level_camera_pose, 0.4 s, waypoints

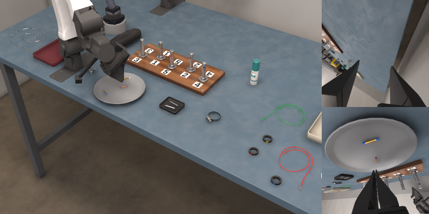R -162 858 1162, 59 77 25, -40 1 92, 3. L 253 798 1670, 8 78 -62, 75 36 56, 75. Camera 905, -2 65 76, 100 3 0
R459715541559577525460501592003 L563700668508578438575536556075

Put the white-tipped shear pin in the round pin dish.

R459720535559577524462501592002
